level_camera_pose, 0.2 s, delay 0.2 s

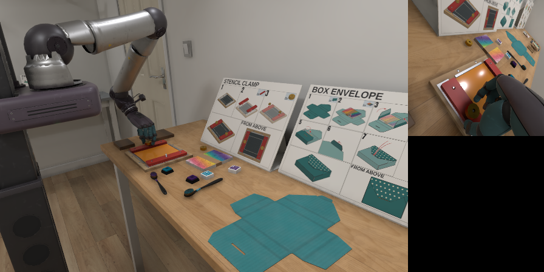R -267 380 1111, 0 100 0, 83 0 -55, 22, tips 15 21 124, 15 73 125, 6 44 74, -10 40 66, -21 40 59. Base. Camera 419, -2 32 95, 100 8 0
R433595528500600500583500445022t500500500i500500500m500500500r500500500l500500500 B500500500

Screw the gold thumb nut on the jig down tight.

R434595529500600501586500449017t500506500i500495500l500499501
